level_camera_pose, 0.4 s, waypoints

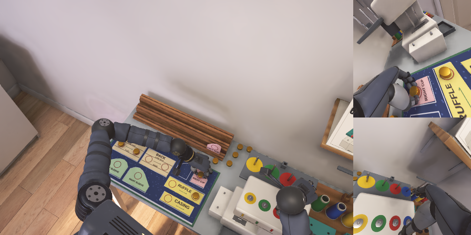R 361 977 327, 0 100 0, 80 0 60, 96, tips 15 -12 123, 21 106 124, 4 106 125, -13 107 122, -28 104 102. L 88 1299 542, 3 100 -1, -97 3 25, 21, tips 15 -28 124, 24 -63 126, 6 -64 125, -10 -42 56, -22 -41 51. Camera 2085, -2 83 55, 100 2 0
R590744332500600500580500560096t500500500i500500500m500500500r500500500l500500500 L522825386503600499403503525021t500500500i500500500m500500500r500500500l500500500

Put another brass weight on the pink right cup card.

L522826386503600499403503525028t500504500i500496500m500495500r500501501l500501501
